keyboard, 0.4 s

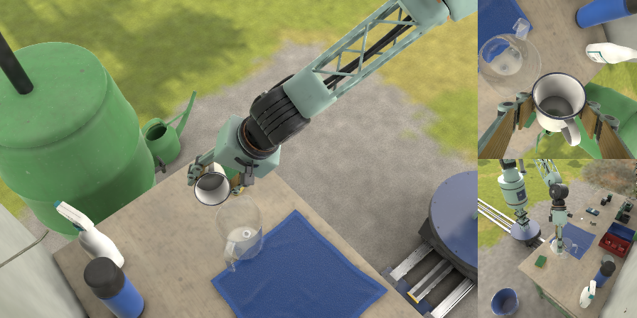R -123 957 580, -48 87 12, -87 -49 10, 79. Camera 1180, -5 83 56, 100 6 0

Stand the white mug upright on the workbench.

> a60 f8 w6 k15 e2 l4 x11
